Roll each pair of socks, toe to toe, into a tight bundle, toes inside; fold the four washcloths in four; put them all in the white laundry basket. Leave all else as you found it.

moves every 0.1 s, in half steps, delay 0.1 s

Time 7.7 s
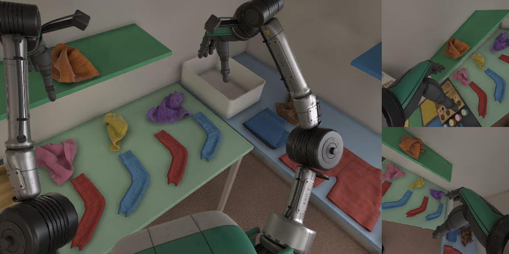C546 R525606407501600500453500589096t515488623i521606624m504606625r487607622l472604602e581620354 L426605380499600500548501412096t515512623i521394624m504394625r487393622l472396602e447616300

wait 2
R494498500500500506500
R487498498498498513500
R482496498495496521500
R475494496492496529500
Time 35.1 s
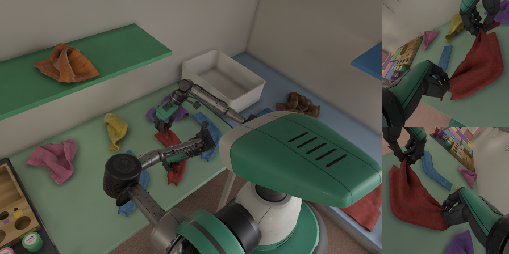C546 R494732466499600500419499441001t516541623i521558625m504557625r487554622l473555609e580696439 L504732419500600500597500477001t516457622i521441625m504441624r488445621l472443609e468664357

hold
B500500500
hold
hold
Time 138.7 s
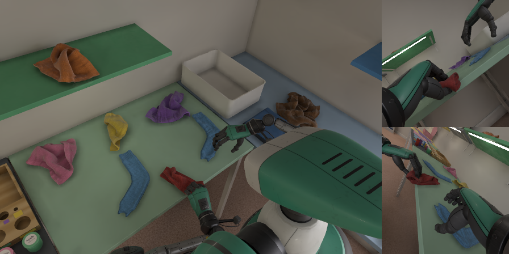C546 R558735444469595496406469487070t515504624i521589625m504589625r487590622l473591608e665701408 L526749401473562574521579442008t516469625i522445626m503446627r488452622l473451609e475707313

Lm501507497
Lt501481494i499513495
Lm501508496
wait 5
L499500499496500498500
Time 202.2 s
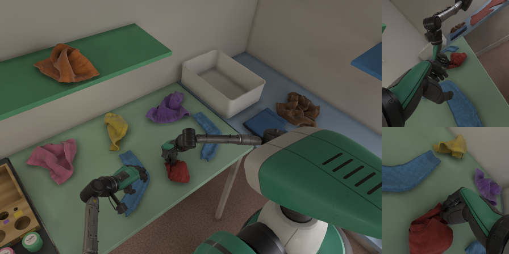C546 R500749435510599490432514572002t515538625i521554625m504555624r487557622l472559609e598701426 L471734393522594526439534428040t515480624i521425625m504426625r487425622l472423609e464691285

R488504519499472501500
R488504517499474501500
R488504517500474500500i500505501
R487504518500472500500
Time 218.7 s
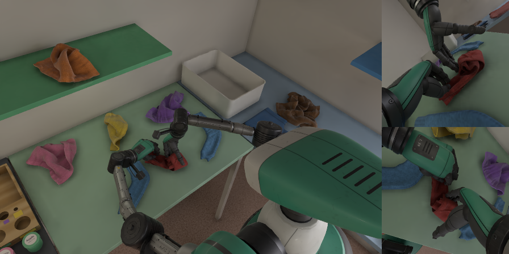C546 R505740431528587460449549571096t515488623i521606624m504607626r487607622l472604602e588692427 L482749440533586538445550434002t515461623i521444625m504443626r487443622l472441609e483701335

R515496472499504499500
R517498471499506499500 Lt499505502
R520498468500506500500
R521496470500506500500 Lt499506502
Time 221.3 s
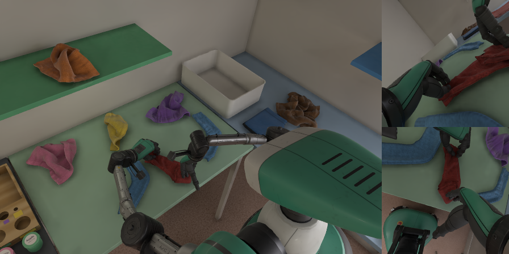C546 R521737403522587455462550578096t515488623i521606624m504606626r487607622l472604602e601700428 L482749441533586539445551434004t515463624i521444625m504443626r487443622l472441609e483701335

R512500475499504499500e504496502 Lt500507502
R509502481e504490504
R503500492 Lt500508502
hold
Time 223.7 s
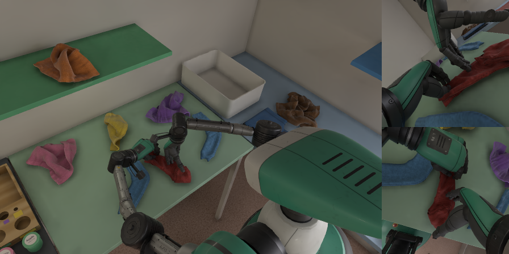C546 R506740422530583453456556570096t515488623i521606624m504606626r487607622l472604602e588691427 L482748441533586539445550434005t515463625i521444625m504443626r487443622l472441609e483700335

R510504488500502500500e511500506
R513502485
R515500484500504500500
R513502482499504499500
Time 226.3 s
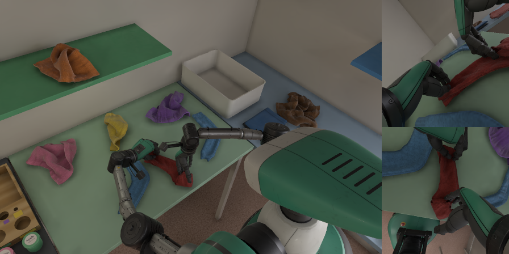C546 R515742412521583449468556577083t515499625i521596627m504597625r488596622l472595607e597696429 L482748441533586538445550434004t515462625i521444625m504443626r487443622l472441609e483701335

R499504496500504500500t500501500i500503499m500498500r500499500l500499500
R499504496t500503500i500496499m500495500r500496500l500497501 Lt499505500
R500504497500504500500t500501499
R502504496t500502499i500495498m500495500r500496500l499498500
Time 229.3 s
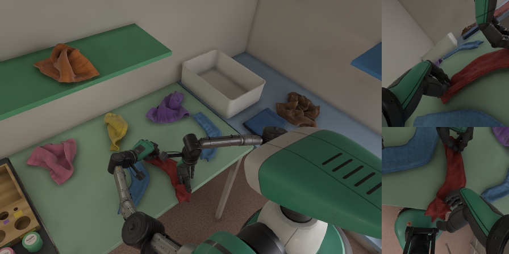C546 R515744401516584448475555580056t515511624i521582625m504583625r488583622l472586609e597699427 L482750441533586539445550434000t516457623i521445626m504446625r487451622l473449609e483701335

R501498480503504500500t500496500i500503500m500503500r500503500l500502500
R501498483l500502500
R499500487503502500500t500498500i500502500
R500500492
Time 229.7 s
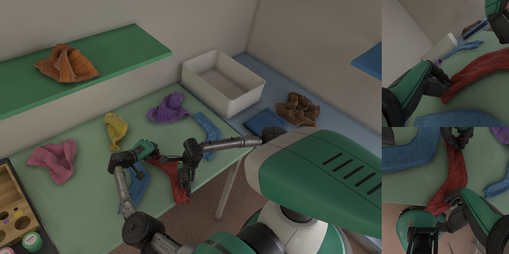C546 R515743397514585449477553581062t515508624i521585625m504585625r488586622l472588609e596699427 L482750441533586539445551434000t516457623i521445626m504447625r487451622l473449609e483701335

R500500497500500500500
R500500500
hold
hold
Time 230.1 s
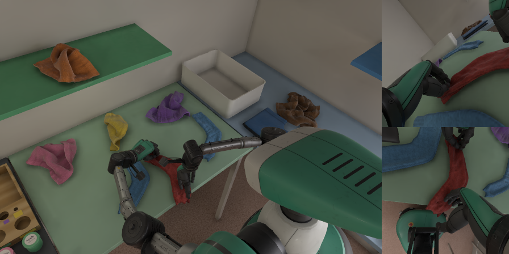C546 R515743396514585449477553582063t515507624i521586625m504586625r488586622l472589609e595699426 L482750441533586539445550434000t516457623i521445626m504447625r487451622l473449609e483701335

hold
R500502500
R500504500503500500500 L501502499
R500506497
R500506497503500500500
R503506500503500500500
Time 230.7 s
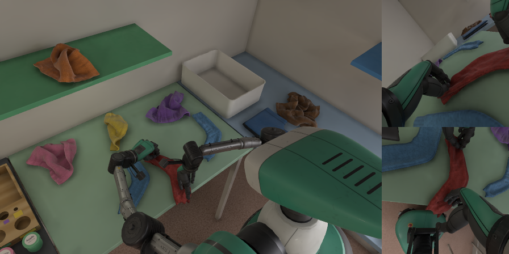C546 R515744396514586450477552582063t515507624i521586625m504586625r488586622l472589609e595699426 L482750440533586539445550434000t515457623i521445626m504447625r487451622l473449609e483701335

R506506503504498502500
R511508506508492503500 L500502500499498501500
R517506509511488503500i500502500 L501502499499494501500
R521504511511488503500 L500504497499492501500
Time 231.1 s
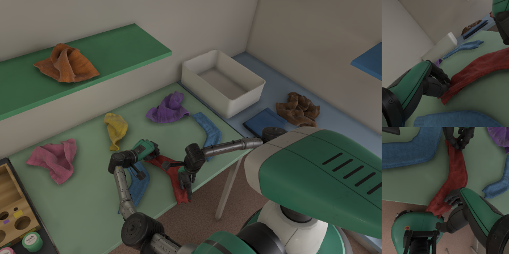C546 R517745397514588455473547584062t515507624i521584625m504585625r488586622l472589609e597699427 L482749441532587539445550433000t515458623i521445626m504447625r487451622l473449609e483701335

R524504511511486503500m500502500 L502504496500492500500
R524504511511486503500i499504500 L503504497500492500500
R522504512511486503500 L503504497500494500500
R524504514510486505500 L503504497500494500500
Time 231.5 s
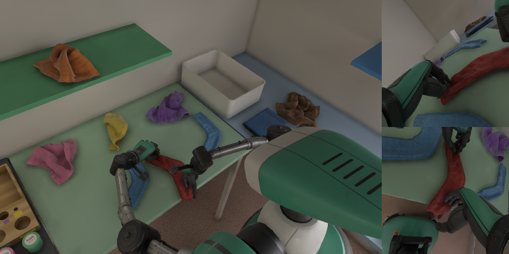C546 R522746399515592465463539584063t515507624i521585625m504586625r488586622l472589609e602698429 L482749440529587540449550430000t515458623i521445626m504447625r487451622l473449609e481703330

R524504514511488506500i500503500 L504504496500492500500
R524504514511488506500m500501500 L506504495500492500500
R525504512511486506500 L506502495500494500500
R525506512511486506500 L507504493500494500500
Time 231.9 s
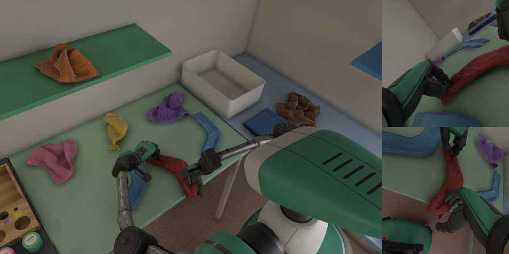C546 R526746403514596474453530583064t515507624i521587625m504587625r488586622l472589609e608697430 L483749440527587542453550427000t515458623i521445626m504447625r487451622l473449609e479704326

R524504514510486505500m501501500 L507504493499494501500
R524504514510488505500 L507502493500494500500
R524504514511488506500 L507504493500492500500
R524504511510486507500i500500499m500499501 L507504493500492500500
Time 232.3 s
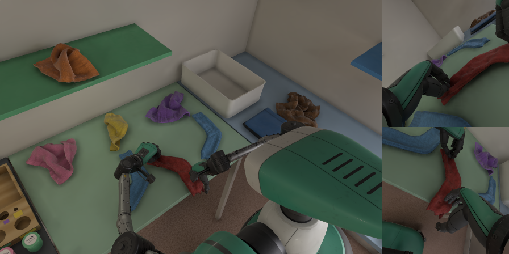C546 R531747406512598483444520580065t515507624i521588625m505587625r488586622l472589609e616696432 L484749438524587544456550425000t515458623i521445626m504447625r487451622l473449609e478705322

R521504511508488506500 L506504492499494499500
R512502508506494503500i500499500m499499500 L506504495
hold
hold
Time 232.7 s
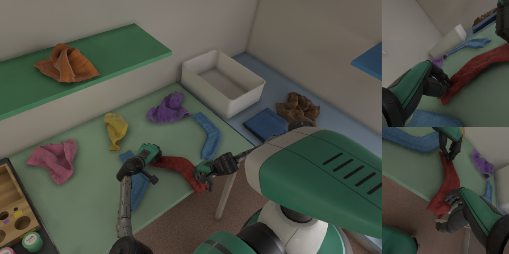C546 R535748408509599489438514577064t515507624i521587625m504586626r488586622l472589609e623694432 L485749437523587544459550423000t515458623i521445626m504447625r487451622l473449609e476706319

Ri500499500
R500500500
R500500497503500503500t500501500i500499500m500499500l500499500
R499500493512502510500i500499500
R498498489519504515500t500503500i500498500r500496500l500497500
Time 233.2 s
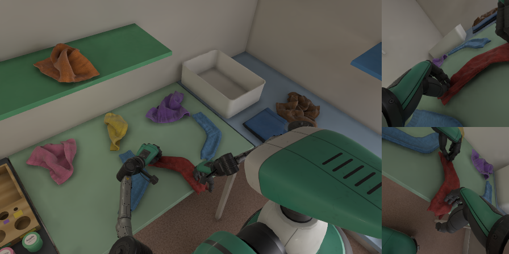C546 R534748408507599491438511577063t515508624i521586625m504586625r488586622l472588610e623694432 L485749437523587544459550423000t515458623i521445626m504447625r487451622l473449609e476706319

R498498489522506518500t500501500i500499500m500499500r500499500l500500499
R498500489522504518500t500502500i500498500r500496500l500497500
R499504490522502518500t500506500i500496500m500498500r500495500l500495500
R502506490525500518500t500501500i500499500m501500500r500498500l500498500
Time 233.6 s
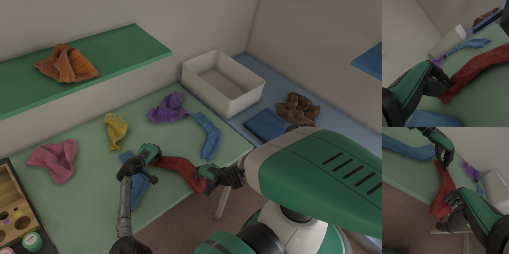C546 R533747406494600507440491579060t515510624i521584625m504585625r488583622l472585609e623698430 L485749437523587544459550423000t515458623i521445626m504447625r487451622l473449609e476706319

R500506489525500518500t500505500i500497500m500498500r500496500l500496500e495514494
R500508489525500518500t500501500r500501500l500501500
R500508492525500518500t500502500m500499500
R503510492525500518500t500507500i500496500m500498500r500500499l500501500
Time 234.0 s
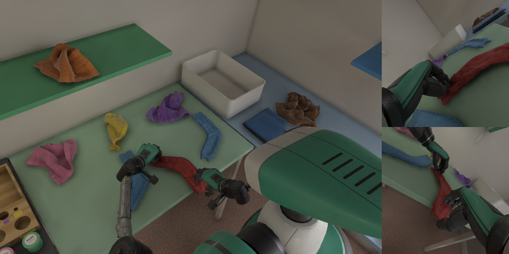C546 R533749404481595525443468576053t515514624i521581625m504583625r488580622l472582609e622701429 L485749437523587544459550423000t515458623i521445626m504447625r487451622l473449609e476706319

R500508492525500518500t500501500i500499500m500496500r500499500l500499500
R500508492525500518500t500503500i500498500m500498500r500497500l500496500
R500508494523500516500t500499500i500499500m500499500r500499500l500499500e489516491
R500508497522500518500t500502500i500496500m500495500r500496500l500496500e486514491
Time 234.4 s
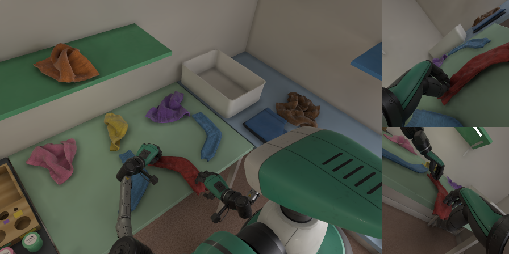C546 R533750403468585542448448568047t515517624i521579625m504580625r488579622l472581609e621706426 L485749437523587544459550423000t515458623i521445626m504447625r487451622l473449609e476706319

R500506500522500518500e488514490
R501508499523500516500t500504500i500496500m500495500r500495500l500496500
R500508497525500518500t500501500i501500500m500499500l500497500e499528479
R499508499523500519500t500505499i500498500m500499500r500495500l500495500e508534473
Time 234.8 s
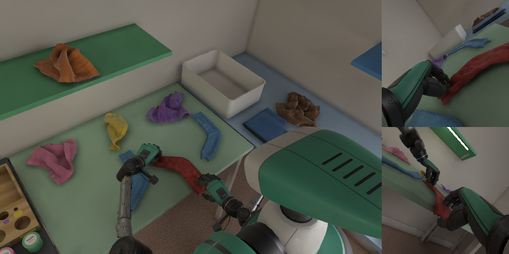C546 R533751403458572555456431557040t515519624i521575625m504575625r488575622l472577609e618709424 L485749437523587544459550423000t515458623i521445626m504447625r487451622l473449609e476706319

R499506499522500518500t500503500i500496500m500496500l500497500e511532473
R500506500518500513500t500503500i500498500m500499500l500498500
R500502500510500507500t500499500m500499500e505512487
R500500500t500501500i500499500m500499500r500497500l500497500
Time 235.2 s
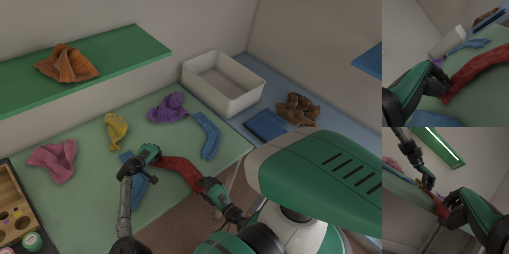C546 R532752403450558565465419546035t515523624i521572625m504573625r488571622l472574609e620715419 L485749437523587544459550423000t515458623i521445626m504447625r487451622l473449609e476706319

Rt500507499i500496500m500497500r500496500l500496500
Rt500504500m500496500r500498500
Rt500499500i500501500m500499500r500498500l500497500e506504495
R499500501t500503500i500498500m500498500r500497500l500497500
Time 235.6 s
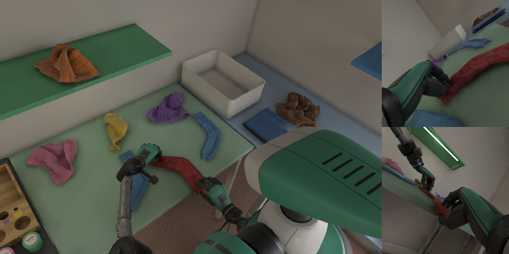C546 R532752403450558565466418546028t515527624i521569625m504570625r488568622l472570609e621716418 L485749437523587544459550423000t515458623i521445626m504447625r487451622l473449609e476706319

Rt500499500i500499500m500498500r499500500l501500500
Rt500502500m500499500r500498500l501498500
Rt500507498i500496499m500497499r500498500l500497500
Rt500503500i500496500m500496500r500498500l500498500
R500498500t500501500i500499500m500499500r500498500l500498500e509506495
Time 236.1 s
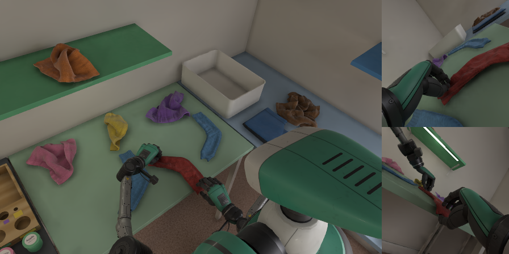C546 R532752403450558565465418546025t515528624i521568625m504568625r488565622l473567609e622716418 L485749437523587544459550423000t515458623i521445626m504447625r487451622l473449609e476706319

R499498501t500504500i500498500m500499500r500498500e512508492
R499498501t501511497i500494499m500497499r500497500l500497500
R500496503t501512497m500496499
Ri500495499m500496499r500498500l500498500
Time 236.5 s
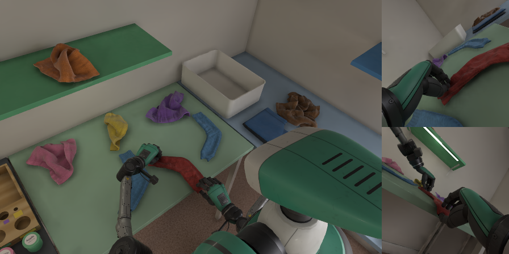C546 R532751403450558565465418546015t516534623i521563625m504565625r488562622l472565609e623717417 L485749437523587544459550423000t515458623i521445626m504447625r487451622l473449609e476706319

R499498501t500505499i500497499m500497499r500498500l500498500
Ri500497499r500498500l500498500
Rm500498500r500498500l500498500
Rt500502499m500498500r500498500l500498500
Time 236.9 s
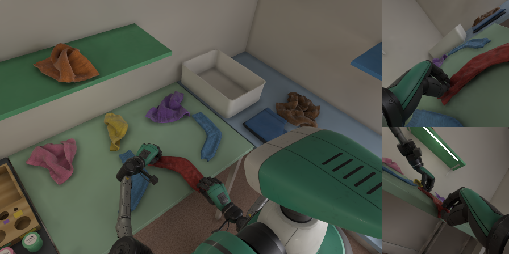C546 R532751404450558565465418546002t516542621i521558624m504561624r487559622l472561609e623717417 L485749437523587544459550423000t515458623i521445626m504447625r487451622l473449609e476706319

R500498500t500503499i500497499
Rm500498500
Rr500499500l500499500
hold
Rr500499500l500499500
Ri499496500m500499500r500499500
hold
Rt500504499r500499500l500499500
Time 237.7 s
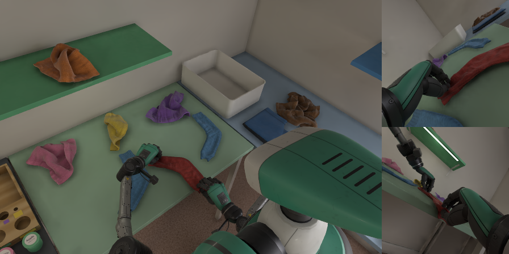C546 R532751404450558565465418546001t516543621i521558624m504559624r488557622l472559609e623717417 L485749437523587544459550423000t515458623i521445626m504447625r487451622l473449609e476706319

Rt500505499i500496499m500498500r500499500
Rr500498500l500498500
Ri500495498
R501500499t501506498i500494498m500498499 L503504497
R504500496r500499500l500499500 L504504493
R504502493 L506504492
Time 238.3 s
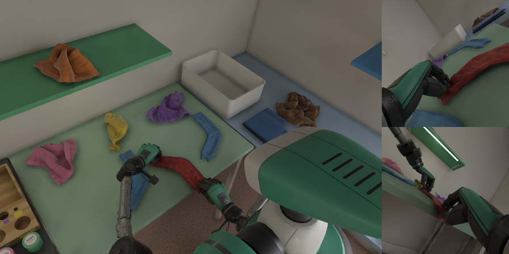C546 R532751403450558565465418546000t516543622i521558625m504557624r488555622l472557609e623717417 L485749437523587544459550423000t515458623i521445626m504447625r487451622l473449609e476706319

R504502493e507508490 L504504493
Rt500506498 L504502496
R503500497
R501500499501502499500t500502500i499496499m500499500r500501500l500501500 L501504499
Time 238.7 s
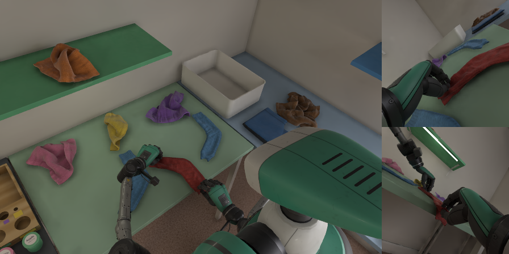C546 R533751402450558565465418546000t516543622i521558625m504557624r488554622l472556609e624718416 L486749436523587544459550423000t515458623i521445626m504447625r487451622l473449609e476706317

R501502499t499495502i499500500m500502501r500505500l500505500
R501502499t499487502i500506500m500507501r500508500l500510500
R503502497t499491502i500503501m500503501r500506500l500506500
Rt500489501i501508500m500507500r500508500l500508500
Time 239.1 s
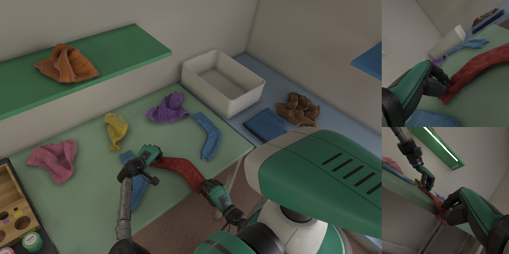C546 R533752402451558566465418546010t515535624i521560625m504561625r487560622l472563609e624718415 L486749436523587544459550423000t515458623i521445626m504447625r487451622l473449609e476706317

Rt500496500i500502500m500502500r500503500l501502500
R500502497501500501500t500493500i500507500m500507500r500507500l501507500
Rt500498500i500501500m500501500r500502500l500502500e507508490
R501502499501500501500t500494500i500506500m500506500r500507500l500507500
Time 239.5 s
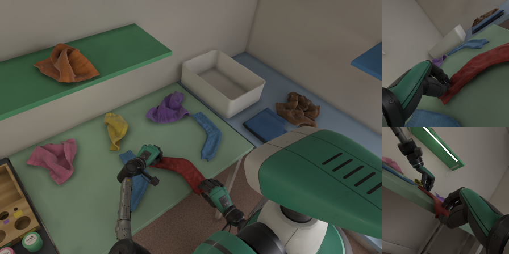C546 R534752401451557566466418545024t515528624i521566625m504567625r487567622l473569609e624719415 L486749436523587544459550423000t515458623i521445626m504447625r487451622l473449609e476706317

R503502500t500498500i500501500m500501500r500502500l500502500
R501502499503500500500t500493500i500507500m500507500r500507500l500506500
R500502500503500500500t500498500i500502500m500502500r500501500l500501500
R500502500503500503500t500493500i500507500m500507500r500506500l500506500
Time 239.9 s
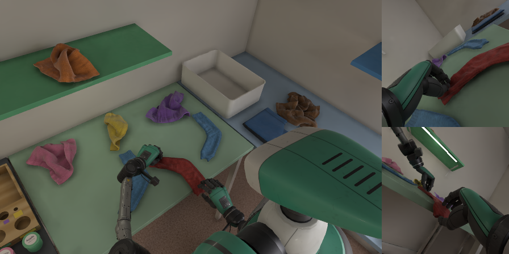C546 R534752401451556567466417544033t515523624i521571625m504571625r487572622l472574610e625720414 L486749436523587544459550423000t515458623i521445626m504447625r487451622l473449609e476706317

Rt500498500i500502500m500502500r500501500l500502500
R499502501506500503500t500495500i500504500m500504500r500505500l500505500
R496502504508500506500t500499500i500501500m500501500r500501500l500501500e502508490
R496502507511500509500
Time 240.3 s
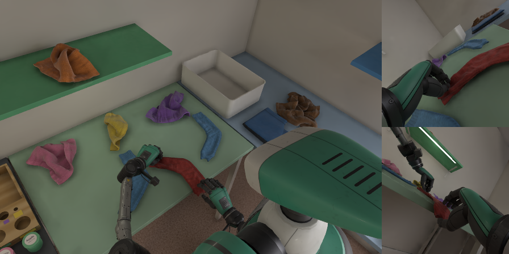C546 R534753402449552568468415541042t515518624i521575625m504576625r487576622l472578610e625720413 L486749436523587544459550423000t515458623i521445626m504447625r487451622l473449609e476706317

R496502507511500509500t500501500i500499500m500498500r500498500
R496500507511500509500t501505500i500498500m500499500l500499500
R496500507511500509500t500501500i500499500m500499500r500499500l500500499e499508490
Rl500499500e503508492
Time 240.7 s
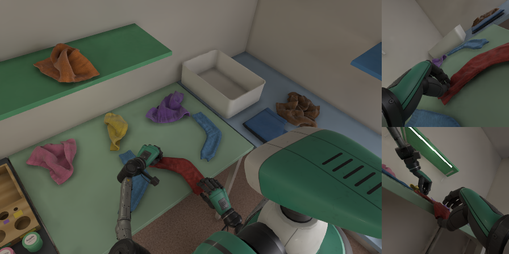C546 R532753403446543572474410534039t515520624i521574625m504575625r487575622l472578610e624722412 L486749436523587544459550423000t515458623i521445626m504447625r487451622l473449609e476706317

R499500501
hold
hold
R501502499t500497500i500502500m500502500r500503500l500502500
R503506497i500503500m500503500l500503500
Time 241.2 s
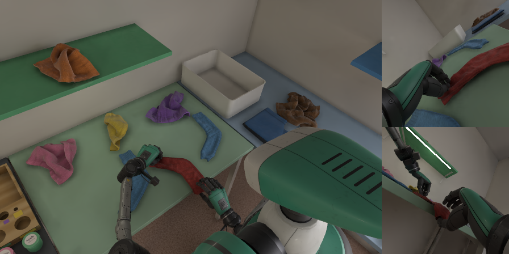C546 R532753403445541573475409533040t515519624i521575625m504575625r487575622l472577610e625723411 L486749436523587544459550423000t515458623i521445626m504447625r487451622l473449609e476706317

Rt500494500i500506500m500506500r500506500l500506500
hold
Ri500503500
hold
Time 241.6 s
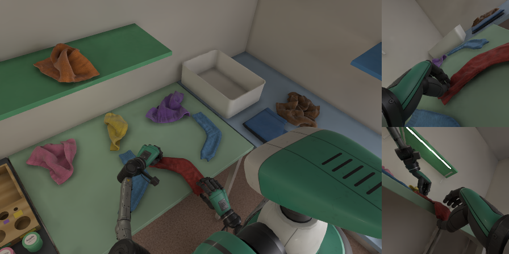C546 R532753403445541573475409533051t515514624i521580625m504580625r487581622l472583610e625723410 L486749436523587544459550423000t515458623i521445626m504447625r487451622l473449609e476706317

hold
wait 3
R497502506503500500500t500497500i500503500m500502500r500503500l500503500
R492504512
R491502514m500502500
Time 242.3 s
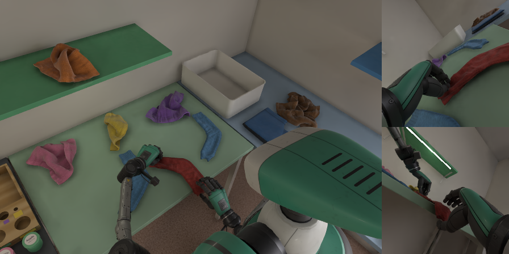C546 R532754404445540573475408532055t515512624i521582625m504582625r487583622l472585610e625723411 L486749436523587544459550423000t515458623i521445626m504447625r487451622l473449609e476706317

R491500511
R494500508
R496498507t500503500i500497500m500498500r500497500l500498500
Rt501505500i500498500m500499500l500497500
